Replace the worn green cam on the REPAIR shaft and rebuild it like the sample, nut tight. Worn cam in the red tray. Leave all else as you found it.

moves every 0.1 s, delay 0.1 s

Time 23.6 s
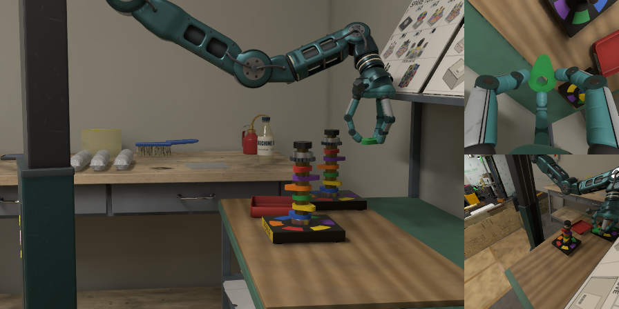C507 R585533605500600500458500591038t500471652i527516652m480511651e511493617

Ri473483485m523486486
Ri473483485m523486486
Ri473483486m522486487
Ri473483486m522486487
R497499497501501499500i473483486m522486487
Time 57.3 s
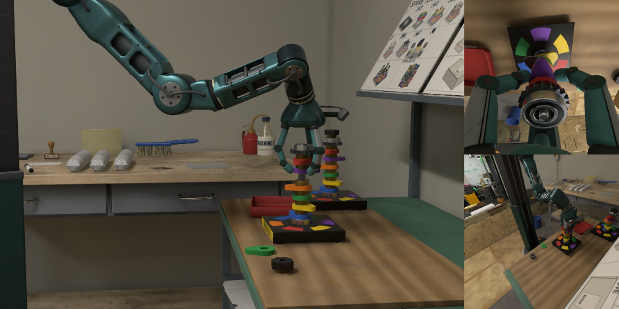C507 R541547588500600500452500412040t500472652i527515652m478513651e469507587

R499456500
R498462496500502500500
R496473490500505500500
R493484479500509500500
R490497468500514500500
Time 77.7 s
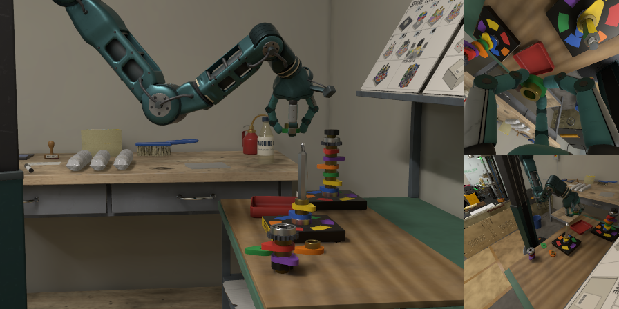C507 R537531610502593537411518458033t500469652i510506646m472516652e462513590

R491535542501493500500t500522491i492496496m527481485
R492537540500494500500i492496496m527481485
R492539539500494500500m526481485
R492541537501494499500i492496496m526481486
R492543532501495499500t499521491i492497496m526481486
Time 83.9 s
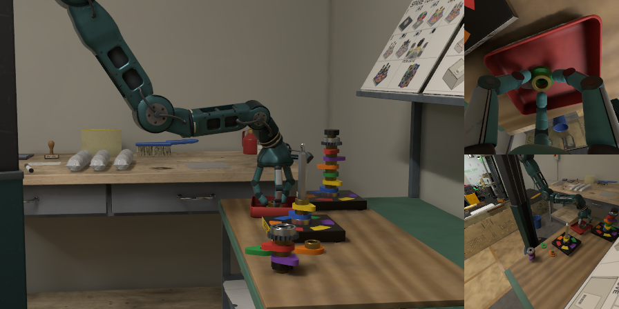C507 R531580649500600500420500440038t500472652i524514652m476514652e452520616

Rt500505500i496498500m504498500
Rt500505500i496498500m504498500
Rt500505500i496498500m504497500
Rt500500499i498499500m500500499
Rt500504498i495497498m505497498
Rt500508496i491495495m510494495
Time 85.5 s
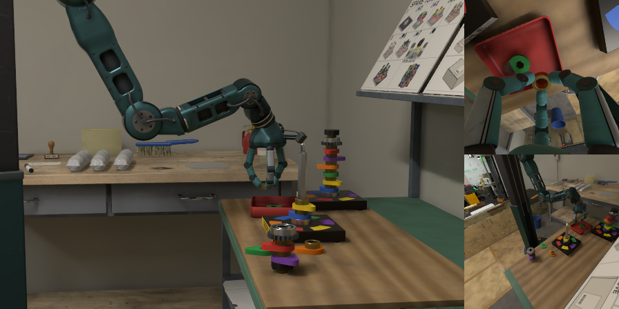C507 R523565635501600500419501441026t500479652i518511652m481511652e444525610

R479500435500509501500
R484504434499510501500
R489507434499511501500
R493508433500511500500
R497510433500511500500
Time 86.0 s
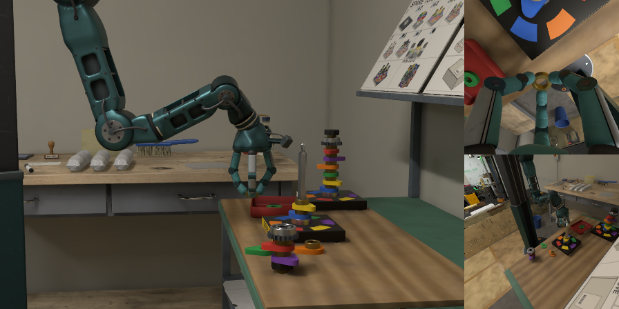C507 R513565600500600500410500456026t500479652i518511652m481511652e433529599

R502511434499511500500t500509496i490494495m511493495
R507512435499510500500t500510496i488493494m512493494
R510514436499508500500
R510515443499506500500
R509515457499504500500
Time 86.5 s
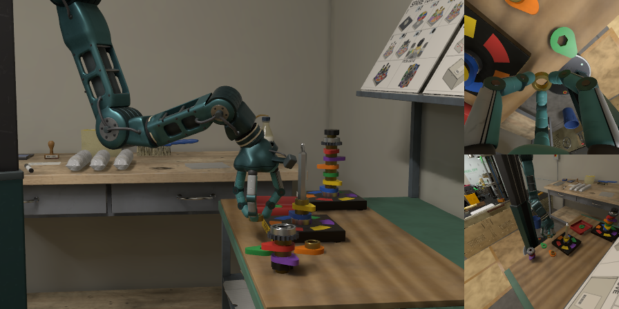C507 R515571564500600501404500473026t500479652i518511652m481511652e438526588

R506511473499502500500
R502505489
Rt500508497i490494496m510494496
Rt500507497i492495496m508495496
Rm508495496
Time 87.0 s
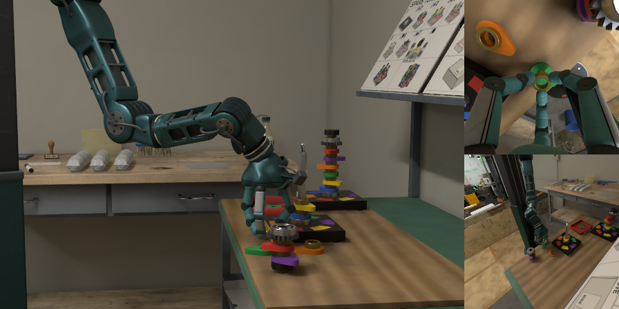C507 R518576551500600500403500477026t500479652i518511652m481511652e443522581

Rm508494496
Rm508494496
R499501500
R499501500
hold
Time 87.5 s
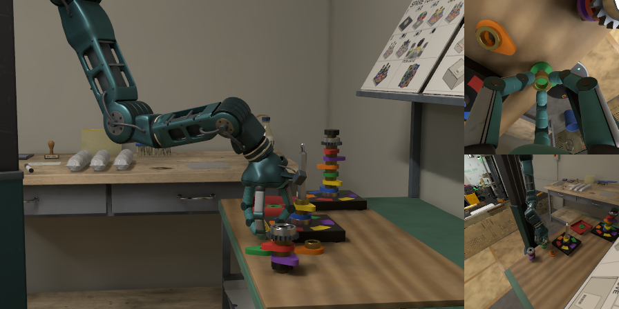C507 R518576551500600500403500477026t500479652i518511652m481511652e443523581

hold
R499506500
R499511500
R499512500
R498510500t500505498i494496497m506496497
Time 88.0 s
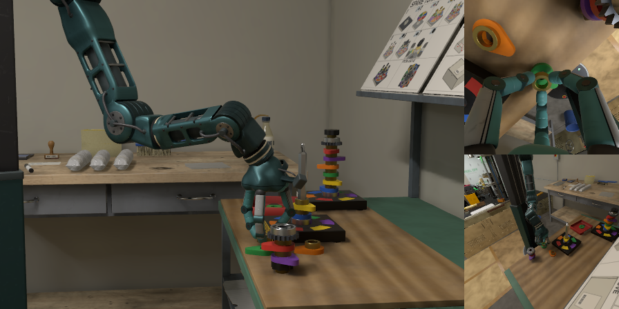C507 R518578552500600500403500477026t500479652i518511652m481511652e443523582

Rt500502499i498499499m502498499
R498502499t500499500i501500500m499500500
R499500499t500499500i501501500m499501500
Rt500498500i501501500m498501500
Rt500498500i502501500m498501500
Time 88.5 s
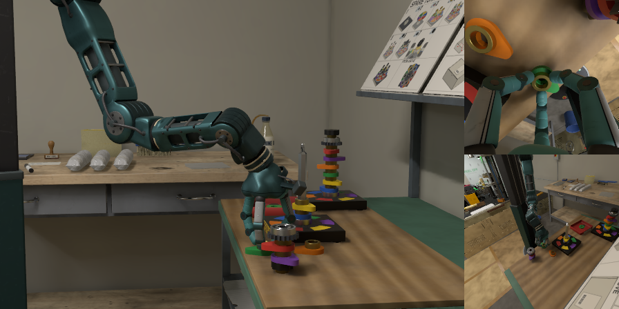C507 R518581552500600500403500477030t500477653i520511652m479512652e443523582

Rt500494500i505503500m496503500
Rt500489500i509505500m491505500
Rm493504500
hold
Ri503502500m498501500
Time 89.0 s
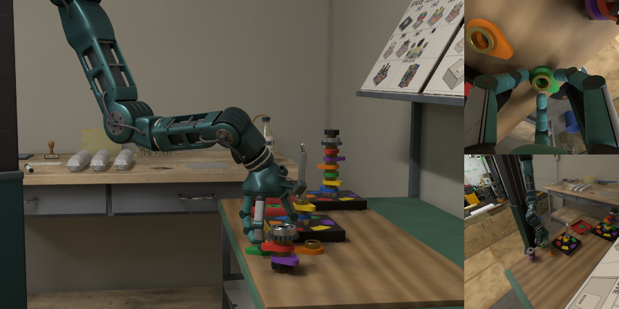C507 R518581552500600500403500477048t500467653i527516652m472516652e443523582

hold
hold
hold
R499504500
R499508500i499500500
R499509500
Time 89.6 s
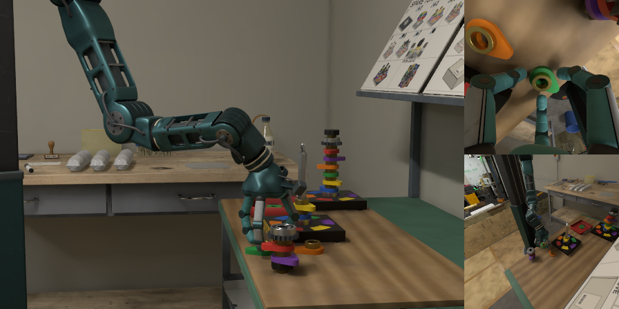C507 R518581552500600500403500477053t500465653i530517652m470517653e443523582

R499508500
R499505500
hold
Rm501500500
hold
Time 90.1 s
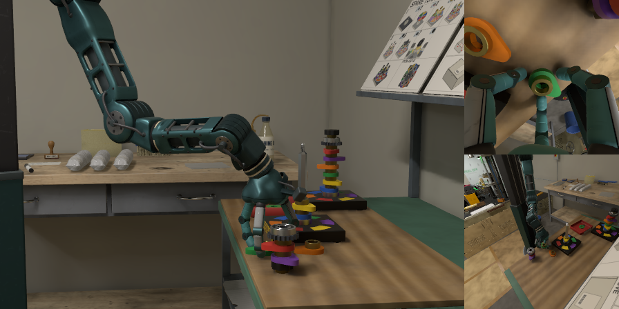C507 R518584552500600500403500477053t500465653i530517652m470517652e443523582

hold
R499501500
Rt500503500i498499500m502499500
Rt500505500i496498500m504498500
Rt500505500
Rt500505500i496498500m504498500
Rt500505500i499499500m505497500
Rt500504498i495497498m506497498
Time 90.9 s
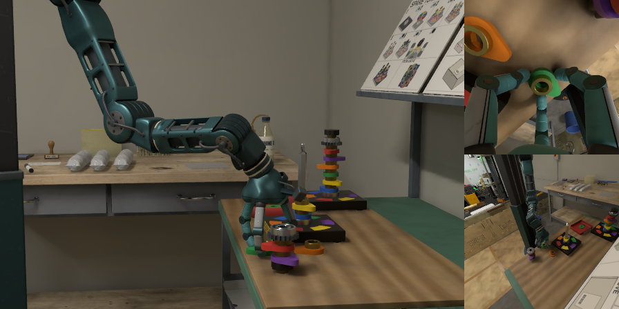C507 R518584552500600500403500477046t500471653i527516653m471516653e443523582

Rt500512495i483490493m517490493
R500501499t500520491i472484486m527484486
R500500499500501500500t500522490i470483483m529483484
R499497500500502500500
R499495500500504499500
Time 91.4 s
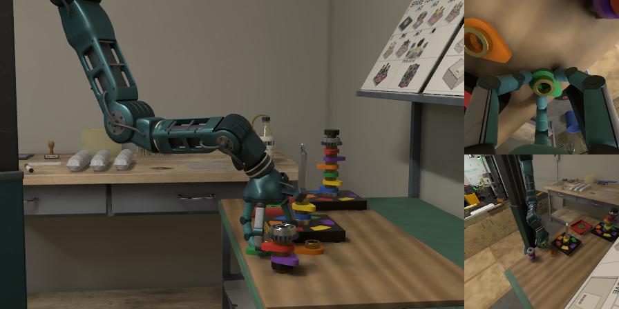C507 R518584552500600500402500478040t500475651i526515652m475515652e443523582

R499496500500512499500i471483484m527485485
R499498500500519500500t500519491m527485485
R499499500500522500500
R499500499500523500500
R499502499500519500500m528486485
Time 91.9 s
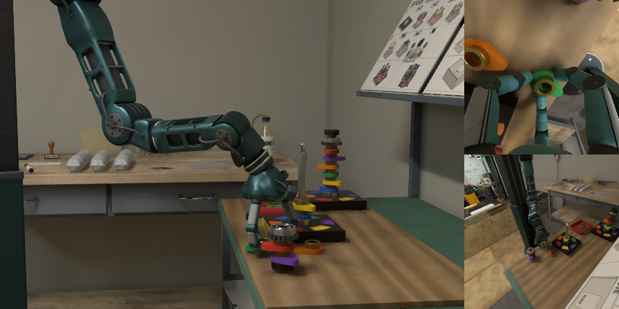C507 R518583552500600500400500508040t500475651i526515652m475515651e441524584

R499503500500513500500t500514494i477487489m521489490
R498502500500507500500t500505498i492495497m508496497
Rt500499500i500500501m499500500
Rt500499500i501500500m499501500
Rt500498500m498501500
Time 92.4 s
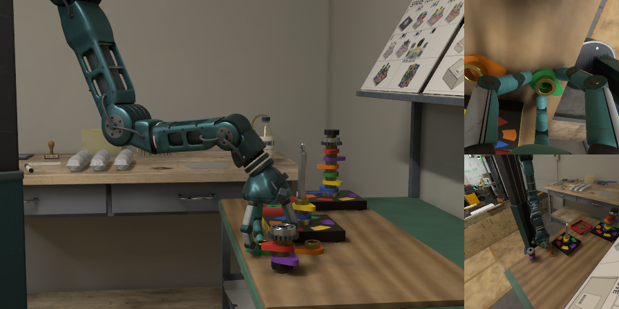C507 R519584552500600500403500524043t500474651i529517653m474515652e441525586

Rt500497500i501500499m498501500
Rt500493500i504502499m495503500
Rt500492501
hold
Rt500496501i501500501m499500501
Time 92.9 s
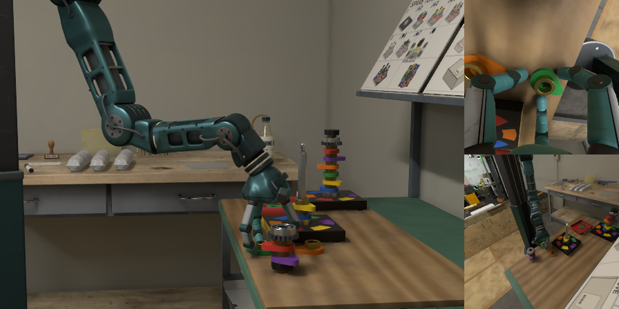C507 R519583552500600500403500524054t500466652i532518652m469518652e441525586

hold
hold
R499495499
R499489499
R499482499500497500500
R498479500500492500500
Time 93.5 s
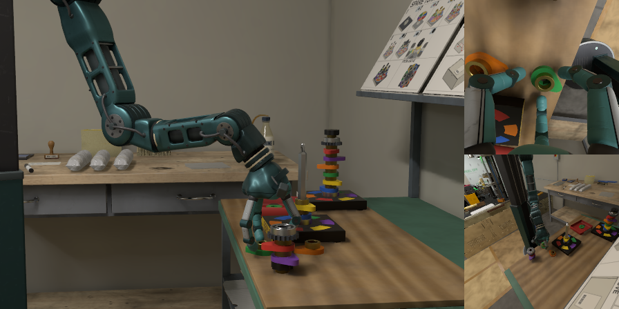C507 R519580552500600500403500524057t500464652i532519653m468518653e441524586

R498485500500479500500
R498494499500466500500
R499497498500460500500
R499498499501458500500
R498498499501457500500
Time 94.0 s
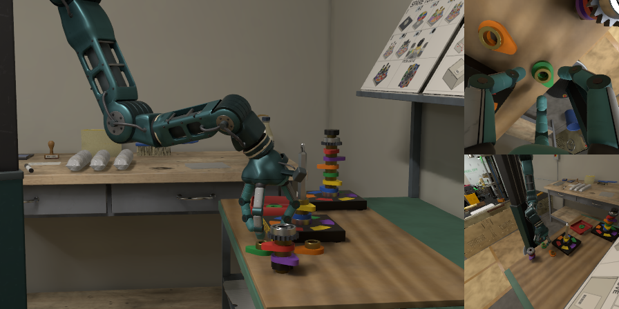C507 R518574552500600500404500471057t500464652i532518653m468518653e443523582

R497499499500457500500
R498501499500458500500
R499503499500458500500
R499504499500458500500
R499505500500460500500
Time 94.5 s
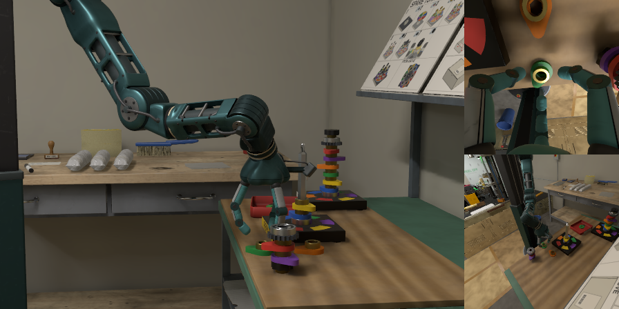C507 R518575552500600500455500411057t500464652i532518653m468518653e452515573

R499511500501471500500
R498518500500483500500t500502500i498499500m502499500
R498520500500493500500t500505499i493496498m507496498
R498518500t500502500i498499500m502499500
R497511500
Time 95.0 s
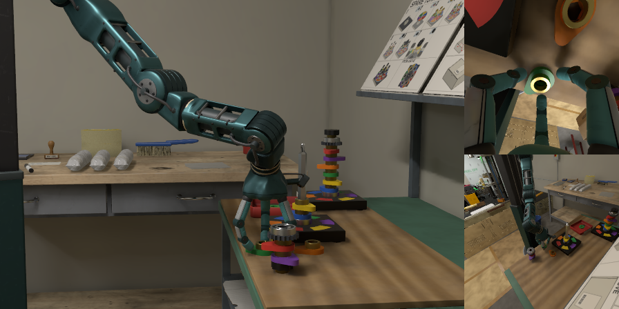C507 R518583552500600500492500400049t500467652i528516652m472516652e462505568

Rm498501501
hold
R498501501500500500500
hold
R499500502i502501500
R499500503t500502500i499499500m501499500
R499500502t500505500i496498500m504498500
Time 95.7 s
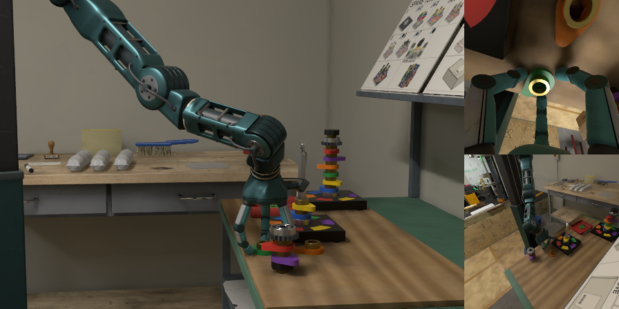C507 R518584551500600500492500400050t500466652i528516652m471517652e463504567

Ri496498500
Rt500505500i496498500
Rt500499500i496498500m501500500
Rt500501500i499499500m502499500
Rt500510496i489494495m513492495
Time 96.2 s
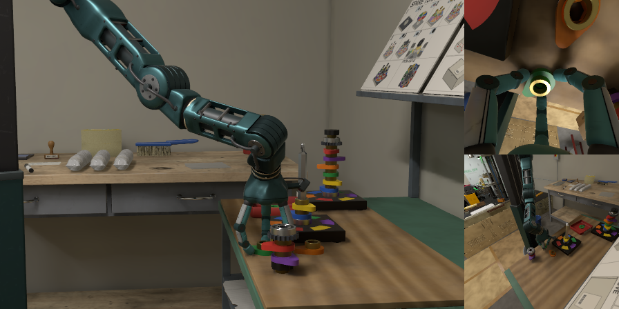C507 R518584552500600500492500400045t500470653i525515652m471517653e463503567

Rt500520492i479488489m524486489
R498500501t500525489i472484484m531482484
R498497501500501499500
R498494501500504499500i474485485
R498495501500511500500
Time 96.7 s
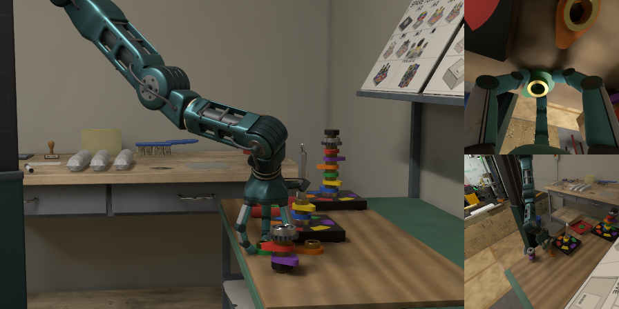C507 R518584552500600500491500400041t500471652i523513651m473516652e463504568

R497498500500518500500m529483484
R497499500500522500500
R497499500500523499500
R498499500500523499500
R498499500500523500500
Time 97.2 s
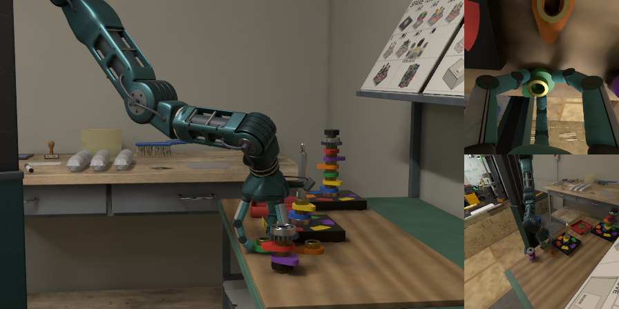C507 R518583552500600500460500408041t500471652i523513651m473516652e455512571

R498499500500523500500
R498500500500522500500
R498502500500517500500m528482484
R498504500500512499500t500518492i480488490m522486489
R498503500500506499500t500506498i493496498m508495498
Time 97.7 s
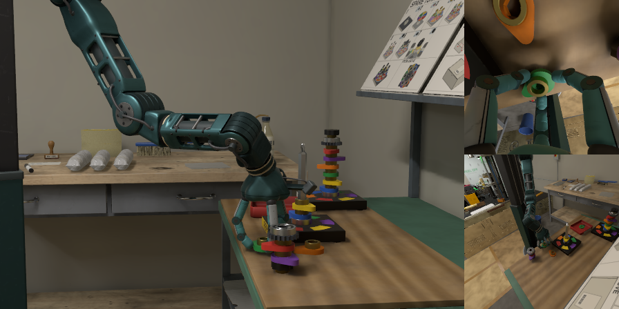C507 R518583552500600500427500432041t500471652i523513651m473516652e449518576

Rt500499500i501500500m499500500
Rt500499500
Rt500499500i501501500m499501500
Rt500498500i502501500m499501500
Rt500495500i506503500m496502500
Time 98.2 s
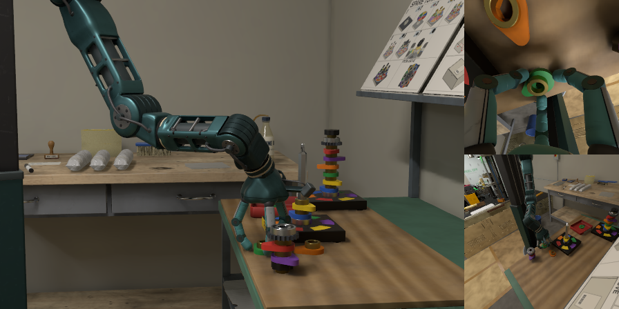C507 R518583552500600500424500436045t500469652i524514652m471517652e448519577

Rt500495500i506504500
Rm498501500
Ri503502501
hold
hold
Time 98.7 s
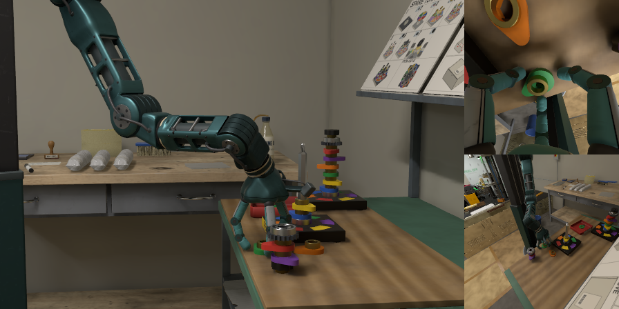C507 R518583552500600500424500435057t500463652i531518652m468519653e448519577

R499496500
R499490500
R498482500500499500500
R498478500500497500500
R500484500500487500500
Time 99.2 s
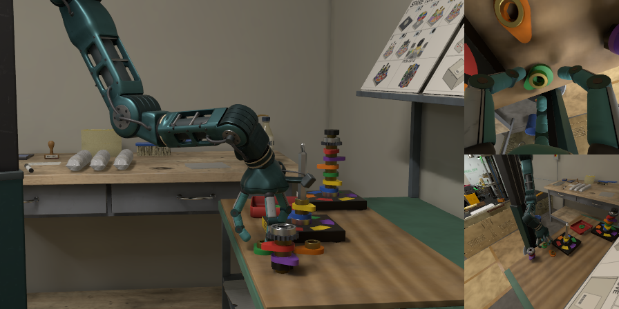C507 R518578552501600500424500434057t500463652i532518653m468519653e447519577

R501495501500478501500
R500511501500481501500
R500522501500489500500t500502500i498499500m503499500
R499523500t500503500i495497499m505497499
R498518500t500511497i485492495m514492495
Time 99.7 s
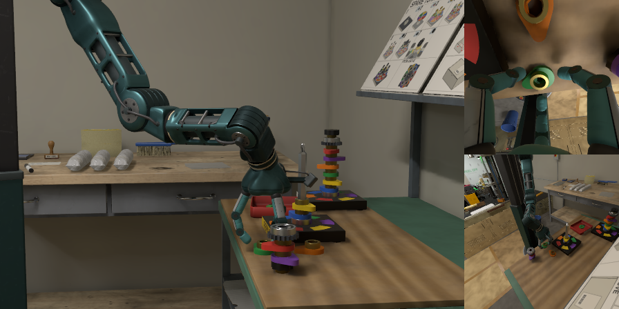C507 R519581553500600500445500417055t500464652i531518653m469518652e452515574

R498510500500500500500t500503499i496498499m504498499
Rt500498501i503502501m497501501
Ri506503502m496502502
Rt500497501
Rt500497501i504502501m497502501
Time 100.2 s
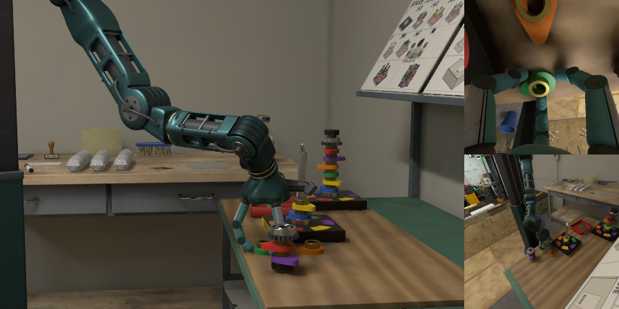C507 R518584553500600500445500417049t500467652i528516652m471516652e453515573

Rt500504501i497498501m503498501
Rt500504500
Rt500505500i496498500m504498500
Rt500502499i495497499m505497499
Ri494497499m501499499
Rt500502499i499499499m502499499
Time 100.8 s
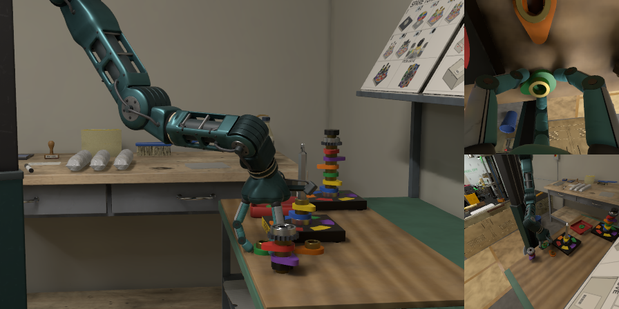C507 R518584553500600500445500417045t500469653i526515653m472516653e453515573

Rt500511496i489493495m513492495
Rt500520492i478487489m524486489
Rt500525489i471483484m531482483
Ri473485485m531482483
R499496500
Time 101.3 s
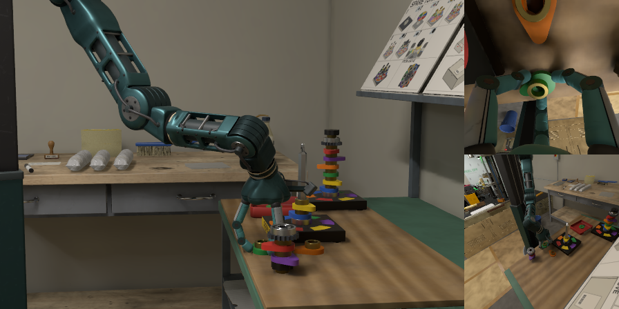C507 R518584553499600500445499417039t500473652i522513651m473516652e453515573

R500486501m530482484
R503471504500503499500i475486486m531481483
R508457509500506499500
R511448513500508500500
R513445515501510500500
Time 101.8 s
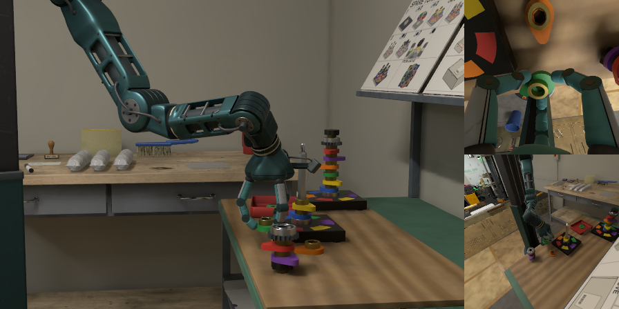C507 R521570555500600500440500420039t500473651i522513651m473516652e452516575

R514446516501511500500
R515447517500512500500
R515447519500513500500
R515449522501515500500i475487486m531481483
R517452526501518500500i475487486m531481483
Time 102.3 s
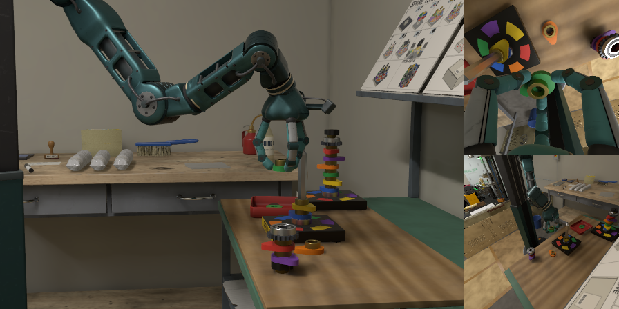C507 R530540565500600500424500435039t500473651i522513651m473516652e459512578

R518457531500521500500i474487486m531481483
R518470535500523500500i474487486m531480483
R515490537500524500500i474487486m531480483
R511506533500522500500i474487486m531480483
R506515524500516500500i474488486m531480483
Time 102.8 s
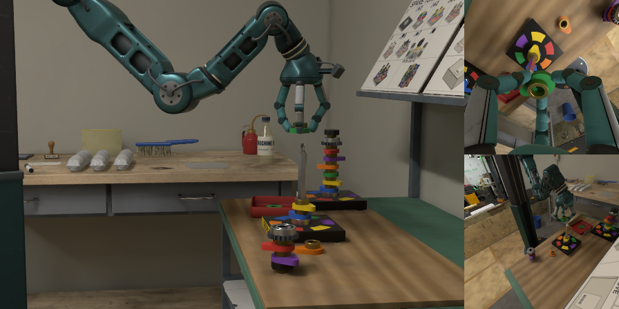C507 R540525583500600500404500471039t500473652i522512651m473516652e469507587

R502513513500510500500i474488486m531480483
R499506504i474488486m531480482
Rt499522490i474488486m531480482
Rt499522490i474488486m530480483
R498500499t499522490i474488486m530480483
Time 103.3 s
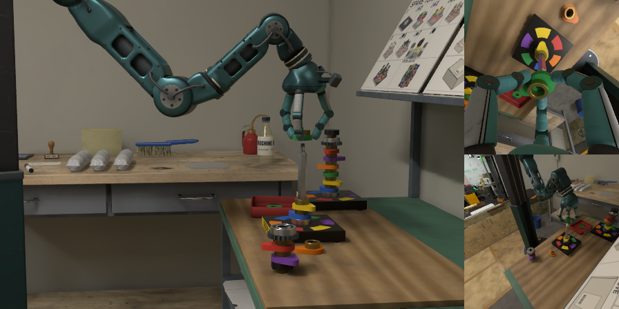C507 R542530588500600500401500484039t500473652i522513651m473516652e468509593

Rt499522490i474488486m531480482
Rt499522490i474488486m531479482
R497500500t499522490i474489486m531479482
Rt499522490i474489486m530479482
Rt499522490i474489486m530479482
